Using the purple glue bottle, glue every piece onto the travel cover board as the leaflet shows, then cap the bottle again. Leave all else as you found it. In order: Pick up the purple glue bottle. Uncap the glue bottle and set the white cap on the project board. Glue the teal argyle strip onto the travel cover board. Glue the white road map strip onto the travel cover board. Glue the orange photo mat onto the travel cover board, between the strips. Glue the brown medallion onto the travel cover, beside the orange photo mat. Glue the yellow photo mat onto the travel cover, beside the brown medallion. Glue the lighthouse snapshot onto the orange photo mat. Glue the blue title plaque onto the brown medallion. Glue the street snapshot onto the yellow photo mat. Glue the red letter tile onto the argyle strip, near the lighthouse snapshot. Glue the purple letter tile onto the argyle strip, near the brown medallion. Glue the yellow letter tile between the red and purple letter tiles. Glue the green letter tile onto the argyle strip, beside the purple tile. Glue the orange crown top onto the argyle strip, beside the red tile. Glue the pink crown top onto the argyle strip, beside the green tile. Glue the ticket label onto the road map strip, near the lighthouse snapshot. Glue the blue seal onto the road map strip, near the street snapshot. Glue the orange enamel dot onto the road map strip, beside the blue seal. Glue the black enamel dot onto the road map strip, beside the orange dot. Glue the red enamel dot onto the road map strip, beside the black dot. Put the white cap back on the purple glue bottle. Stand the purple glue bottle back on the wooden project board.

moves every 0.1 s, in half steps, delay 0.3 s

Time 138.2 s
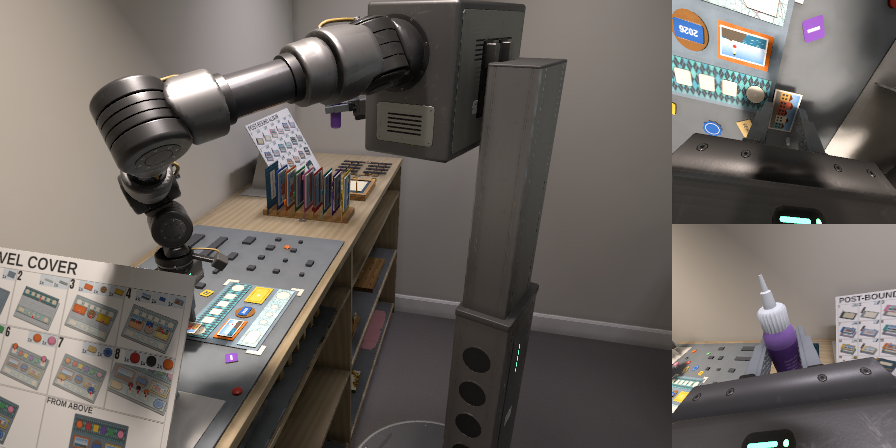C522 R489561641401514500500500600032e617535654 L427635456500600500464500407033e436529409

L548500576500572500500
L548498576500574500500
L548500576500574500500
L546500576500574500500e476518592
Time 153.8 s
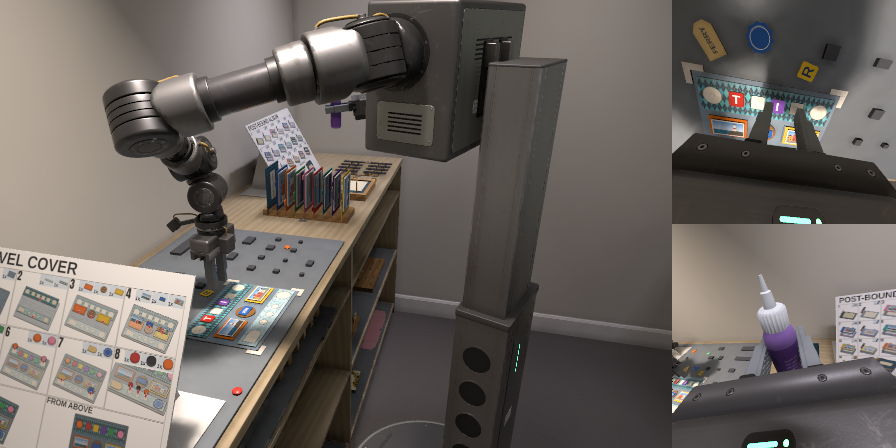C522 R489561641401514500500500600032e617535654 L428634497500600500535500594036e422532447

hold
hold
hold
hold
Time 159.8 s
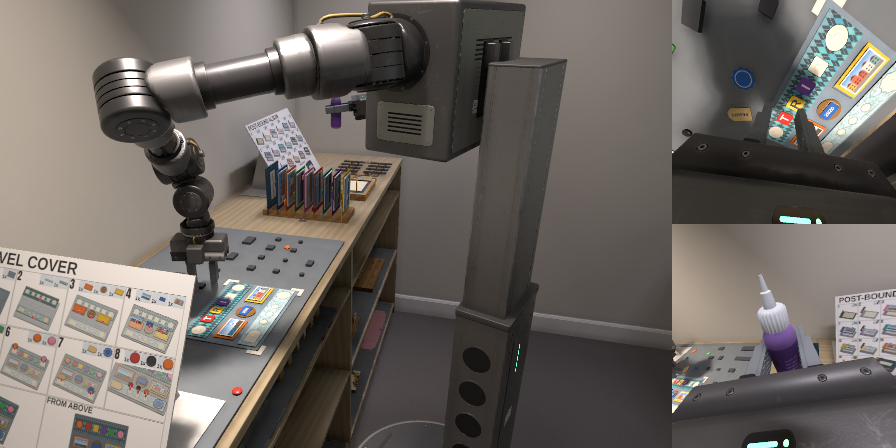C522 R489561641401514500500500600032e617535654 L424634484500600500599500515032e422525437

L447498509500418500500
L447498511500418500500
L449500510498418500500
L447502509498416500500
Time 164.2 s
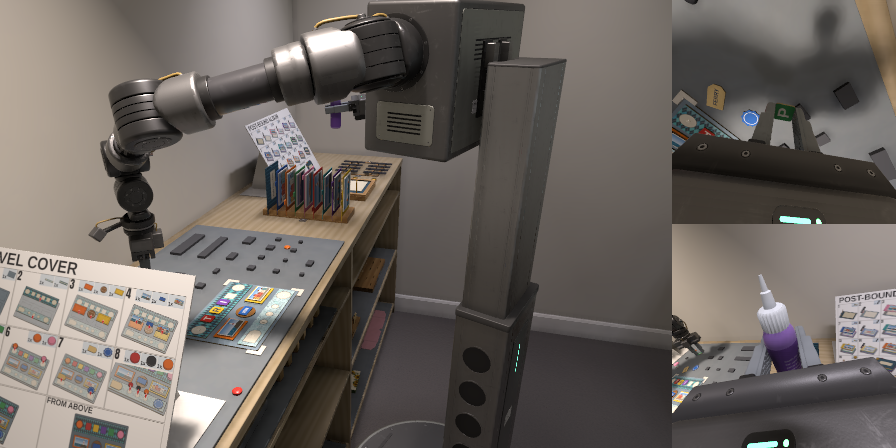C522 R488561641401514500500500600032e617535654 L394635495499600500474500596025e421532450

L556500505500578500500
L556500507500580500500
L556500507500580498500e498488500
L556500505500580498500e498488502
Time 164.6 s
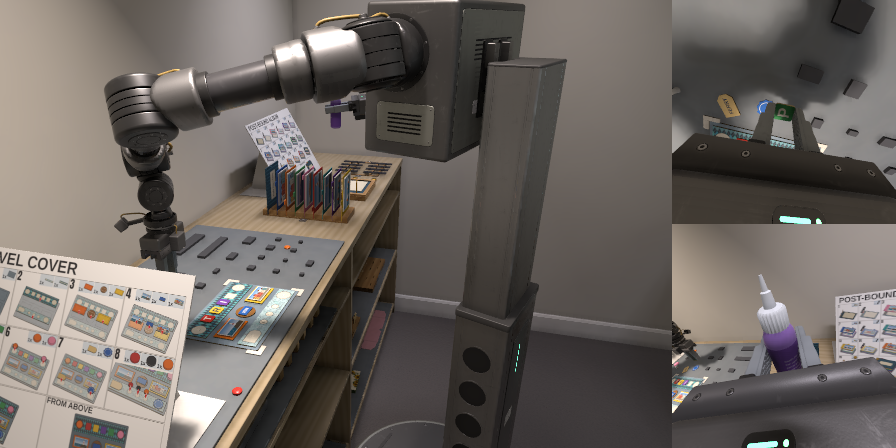C522 R488561641401514500500500600032e617535654 L406635495500600500532500595025e421530448

L556500507500578500500e497490506
L556500507500578500500e497494510
L556500505500580498500e497494512
L554500505500578498500e497494512
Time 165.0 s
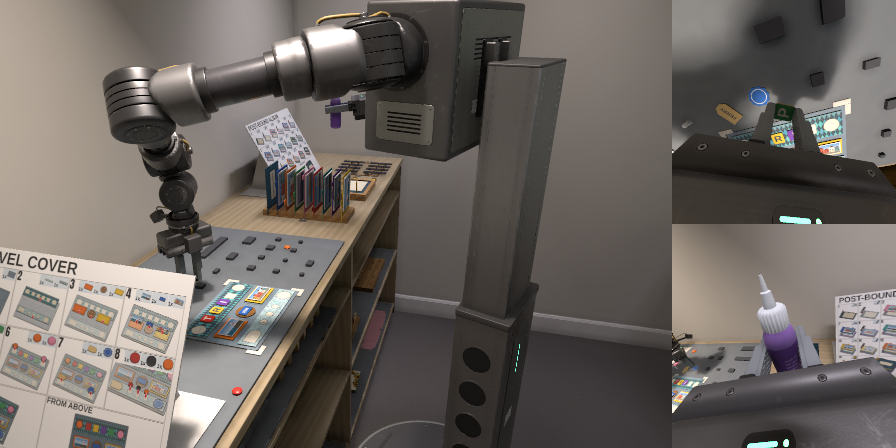C522 R488561641401514500500500600032e617535654 L418635497500600500580500561025e421528448

L550500506500578500500
L548506504500576500500
L540522503500560498500
L534536503500538498500
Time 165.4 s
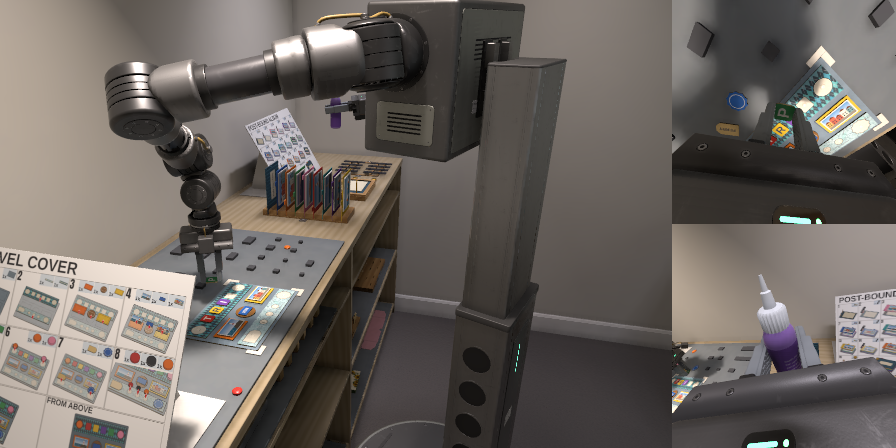C522 R488561641401514500500500600032e617535654 L430635498500600500600500505025e420527451

L520526504500518500500
L506510501500506500500
hold
hold
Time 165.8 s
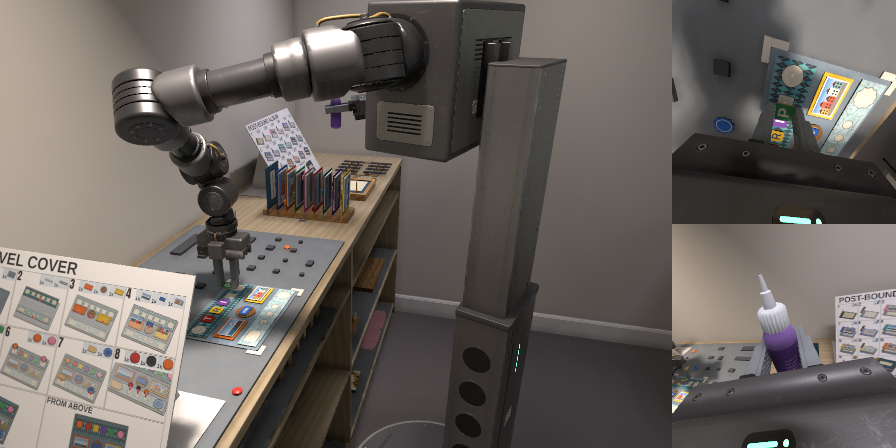C522 R488561641401514500500500600032e617535654 L437640499501600500597499474025e420531455

L500512500502500502500
L498526500502498504500
L498526500
L500518500
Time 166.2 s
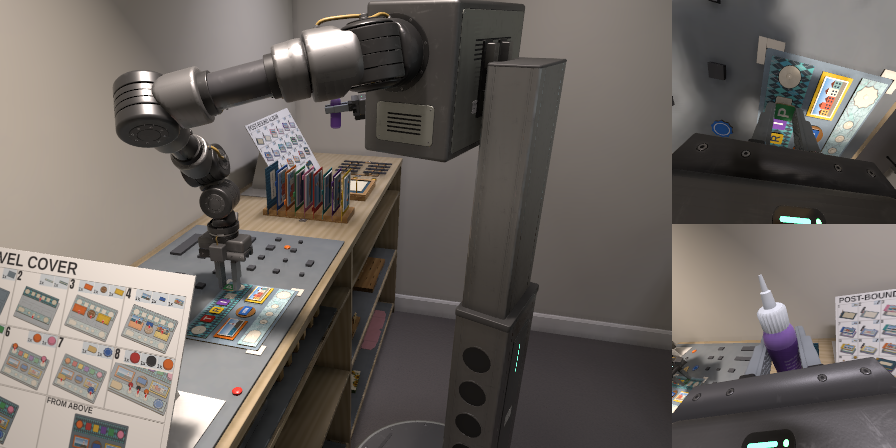C522 R488561641401514500500500600032e617535654 L437641499501600500596499473025e421532455

hold
L500504500500500500510
L500502500500500500507
hold
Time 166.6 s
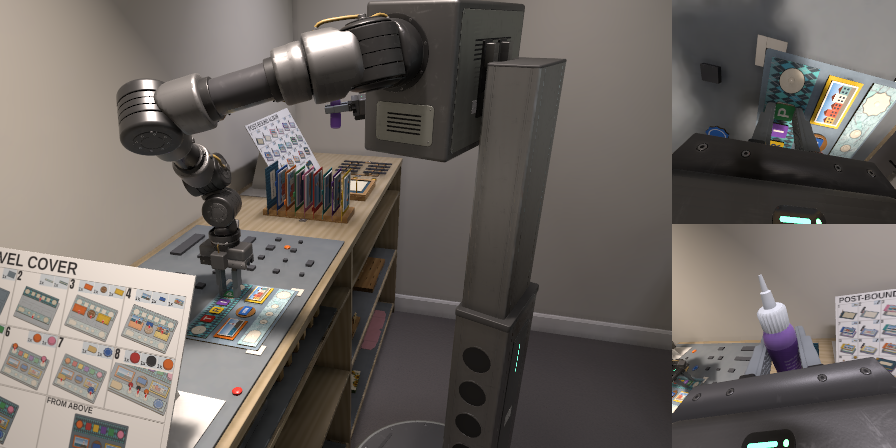C522 R488561641401514500500500600032e617535654 L436646499499600500597501474025e421535455

hold
hold
hold
L493456493
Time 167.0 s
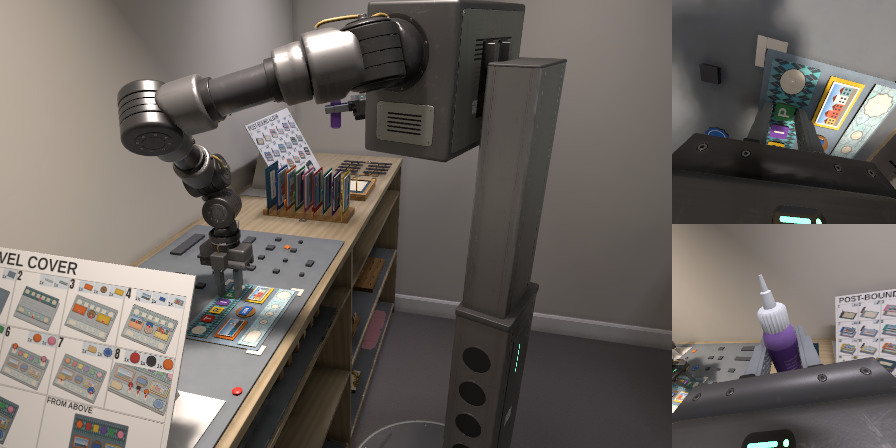C522 R488561641401514500500500600032e617535654 L436646499499600500597501474032e421535455

L477420484500496500500
L441434465500482500500e494442449
L413470444500470500503e503464440
L395492435500464500500e507478440
L393498433500464500505
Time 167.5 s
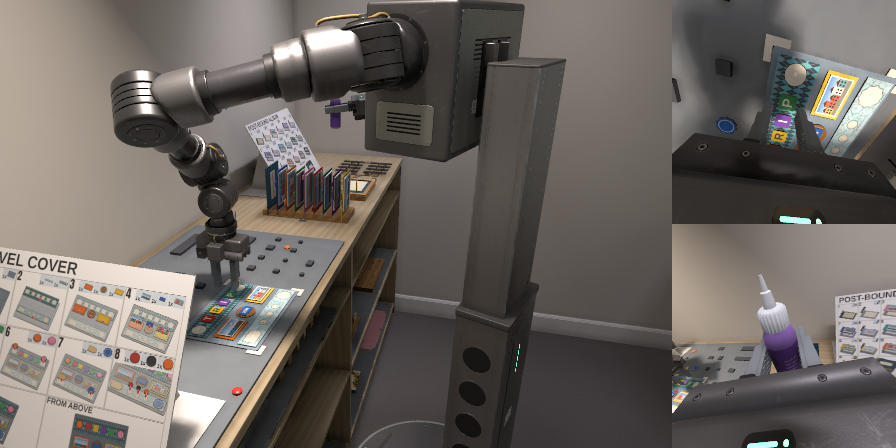C522 R489561641401514500500500600032e617535654 L430635495499600500598501480032e420526449

L393500434500466500500
L393498436500466500503
L393498436500466500500
L395498435500466502503
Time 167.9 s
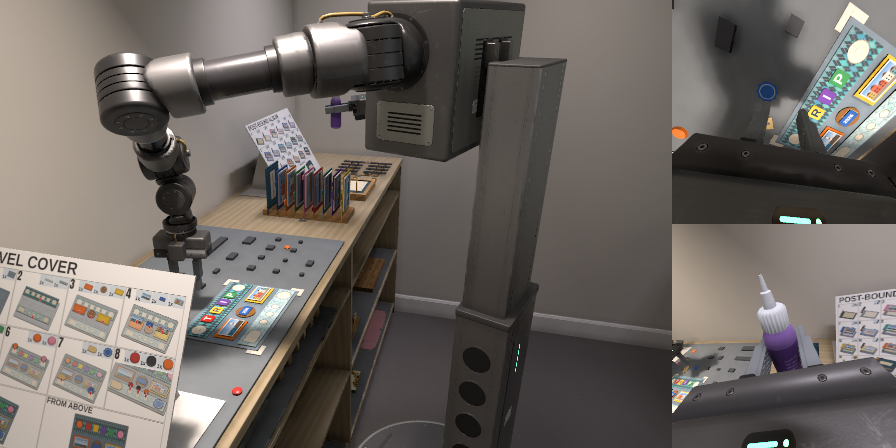C522 R488561641401514500500500600032e617535654 L411634483500600500600500502037e422523438

L395500435500466502500
L395502435500466500500
L405500442500470500500
L412502446498472502500
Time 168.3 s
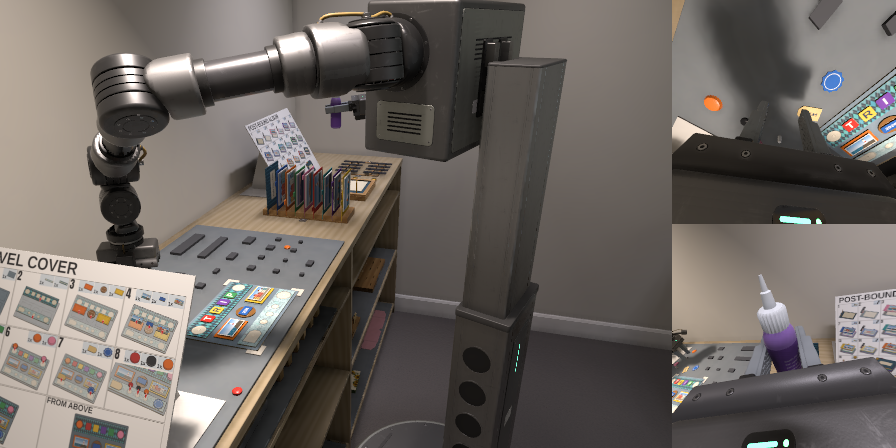C522 R488561641401514500500500600032e617535654 L388633469500600500596500528043e422525437

L435500460498480502500e499530560
L466498481500490502500
hold
hold
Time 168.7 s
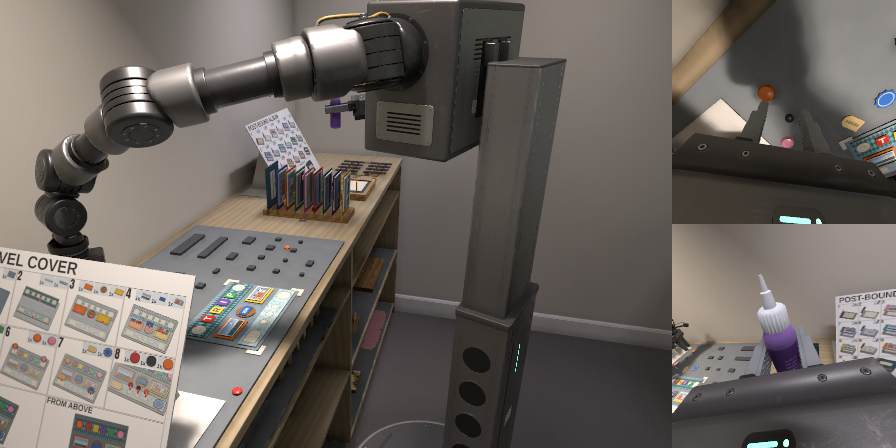C522 R488561641401514500500500600032e617535654 L368634457500600500588500548043e421531449

hold
L500544498498500500500
L500582500
L502574502
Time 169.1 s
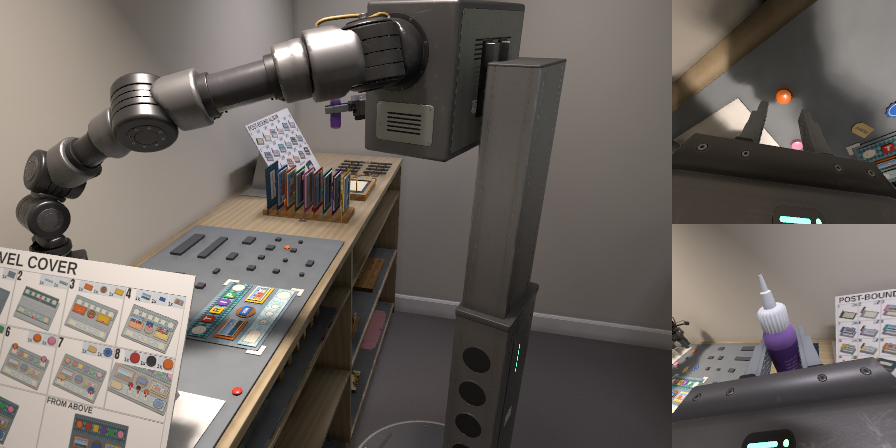C522 R488561641401514500500500600032e617535654 L366633456500600500587500550043e421532450

L500540502
L500516500500500502500
L502508500
hold
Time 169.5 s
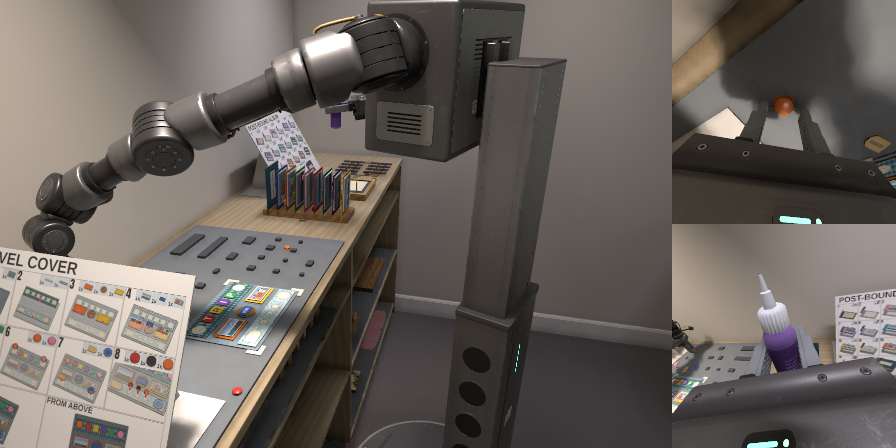C522 R488561641401514500500500600032e617535654 L366646456500600500587500550043e426548461

hold
hold
L498502500500500500484
hold
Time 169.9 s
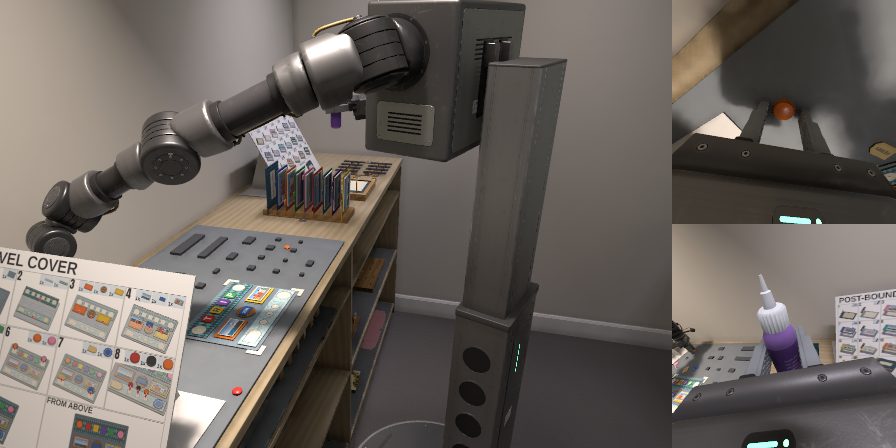C522 R489561641401514500500500600032e617535654 L366647456500600500586501550043e426549461

hold
hold
hold
hold
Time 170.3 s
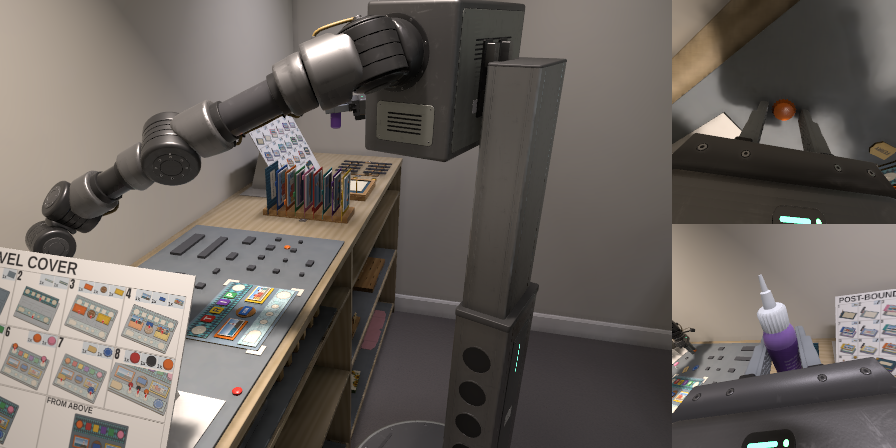C522 R488561641401514500500500600032e617535654 L366647456500600500586500550031e426549461

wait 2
L508468499
L516432501
L538428507500504500500
L574460508500510498500
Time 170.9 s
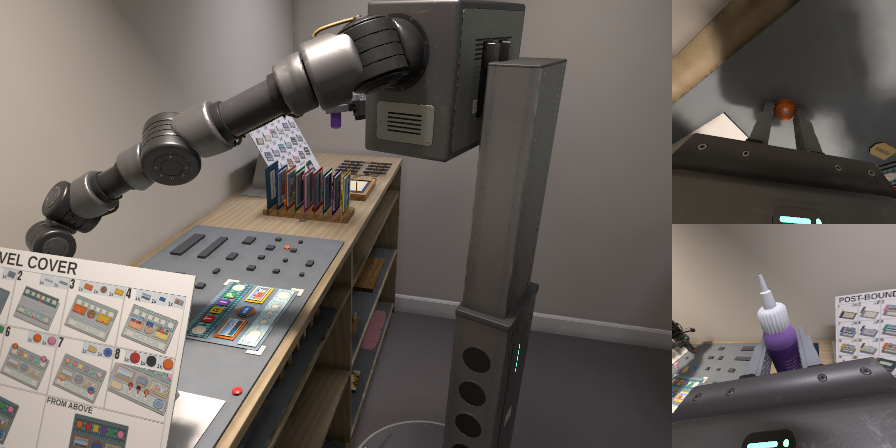C522 R488561641401514500500500600032e617535654 L366647456500600499586501550029e425546459

L591480512500514500500e520470389
L603490515500514500500e526484404
L615496516500514498500
L623500519500514498500
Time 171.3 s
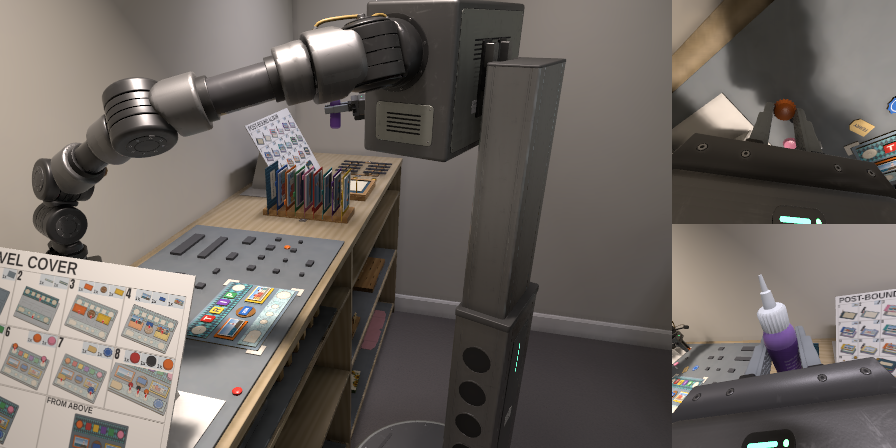C522 R488561641401514500500500600032e617535654 L377636457499600499589501546029e424530434

L623500517502514498500
L623500517502516498500
L621504515500516498500
L603522513500512498500
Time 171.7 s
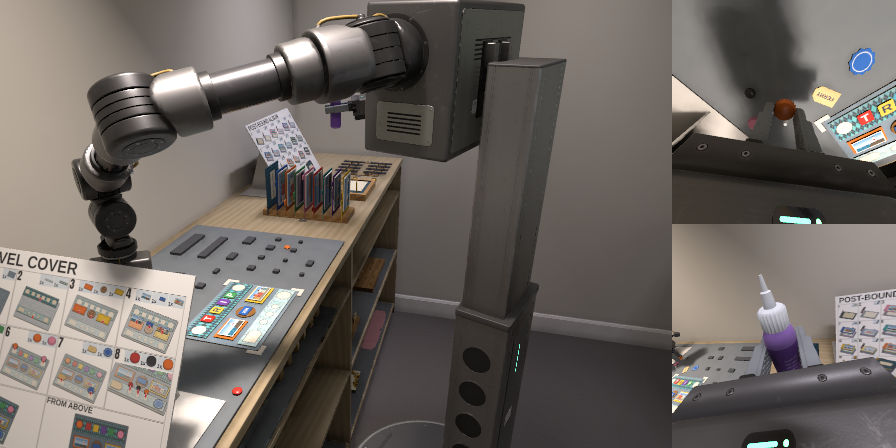C522 R488561641401514500500500600032e617535654 L401635461499600499593502537029e429528420

L575538511500508498500
L542530506
hold
L502500500
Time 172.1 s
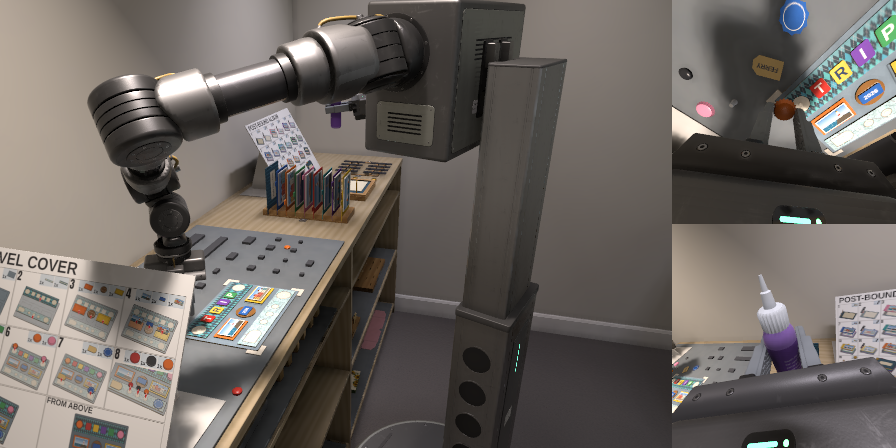C522 R489561641401514500500500600032e617535654 L424638463499600499596501527029e432531416

hold
L500502500
L498514500
L498526502502502498500
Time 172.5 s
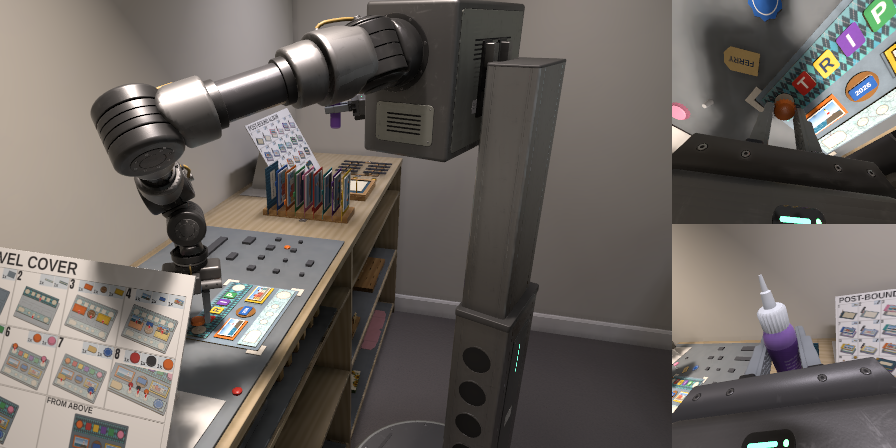C522 R488561641401514500500500600032e617535654 L427641464499600499596501526029e432532417

L500524502
L500516500
L500508500
L502504500500500502508
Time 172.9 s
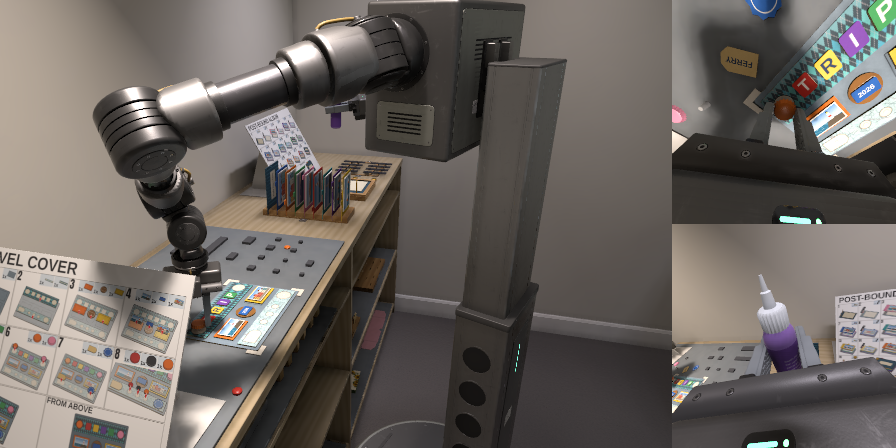C522 R488561641401514500500500600032e617535654 L427644464500600500597500526029e432534418

hold
hold
hold
hold
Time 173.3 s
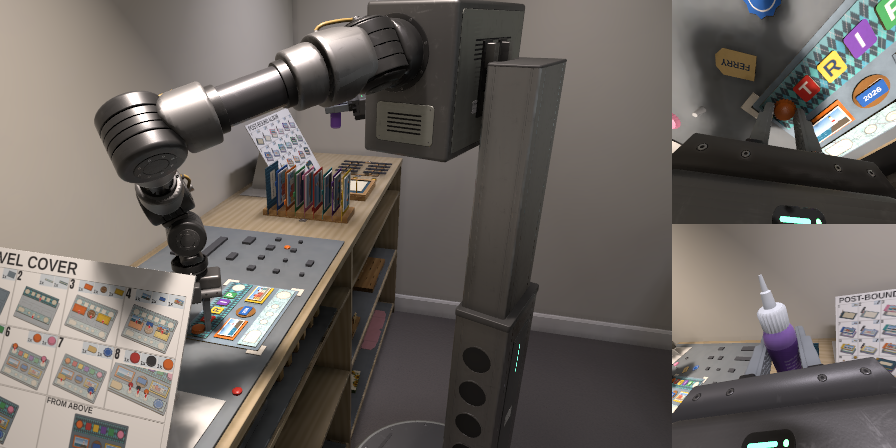C522 R488561641401514500500500600032e617535654 L427646464500600500597500526033e432535418

hold
L491458493
L475420484
L443432461e507450468
L415470440500498498506
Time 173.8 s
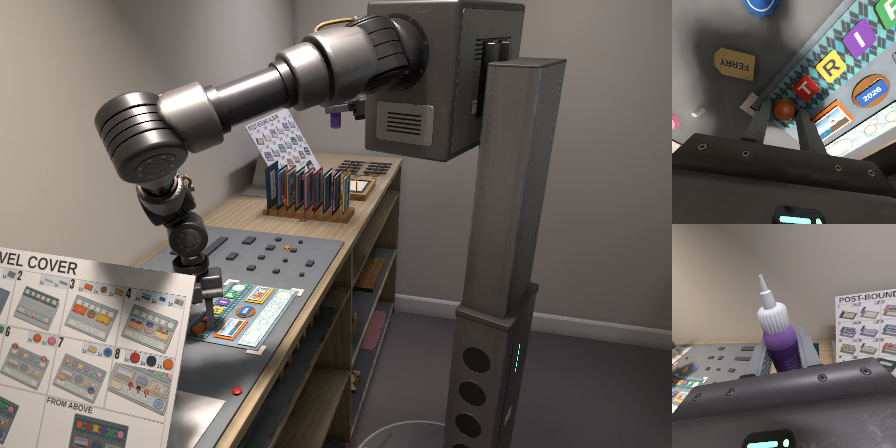C522 R488561641401514500500500600032e617535654 L427645464500600500597500525037e432533417

L398492431
L392498426500500500500
L394500429
L405500436
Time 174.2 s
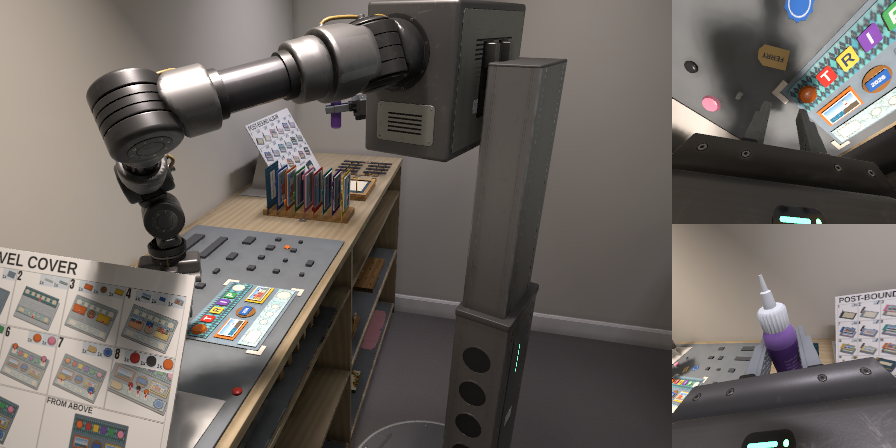C522 R489561641401514500500500600032e617535654 L414634455500600500597500526042e434526411

L439498459
hold
hold
hold
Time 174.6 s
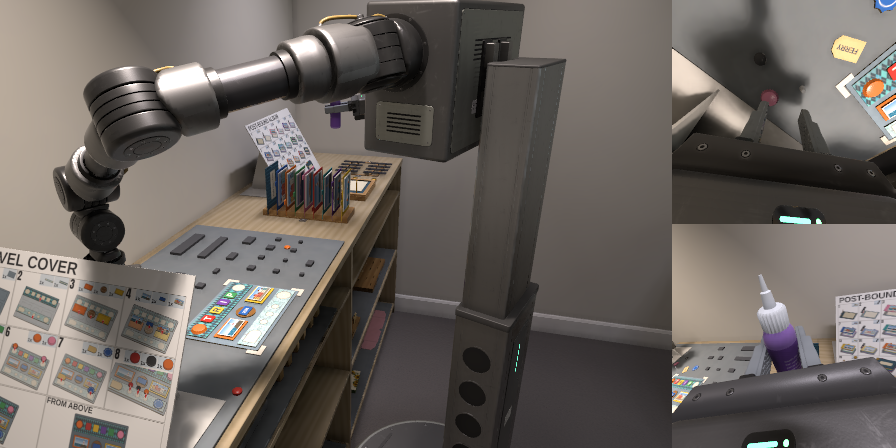C522 R488561641401514500500500600032e617535654 L392634440500600501597500526043e432526413

L500542500
L498578500498500500500
L498570500
L498540500
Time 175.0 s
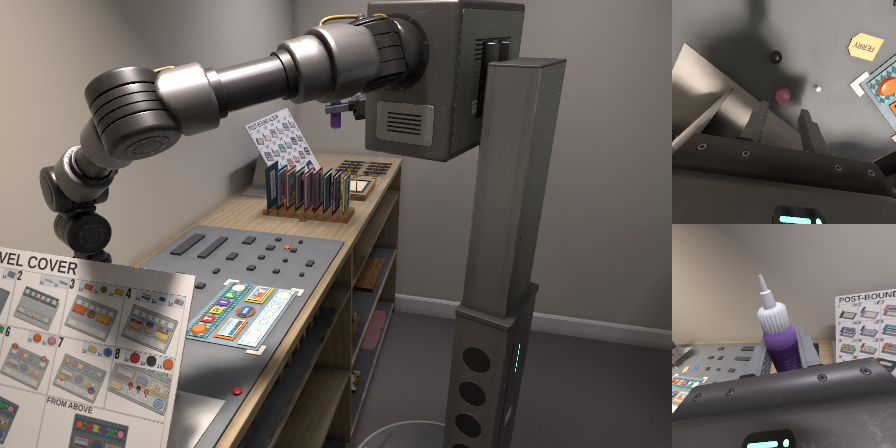C522 R488561641401514500500500600032e617535654 L391634440500600501597500526043e432528415

L502516500
L502506500
hold
hold
